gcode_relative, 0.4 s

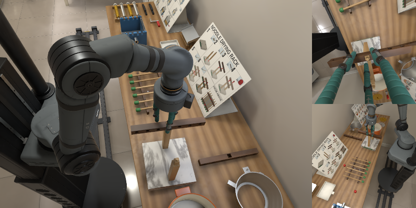R 428 59 248, 0 0 -100, 75 66 0, 54. Base. Camera 384 -323 900, 1 58 -82, 100 4 3

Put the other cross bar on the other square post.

G91 G1 X50.6 Y-31.1 Z49.5 A0.2 B-0.3 C1.8 S53.8
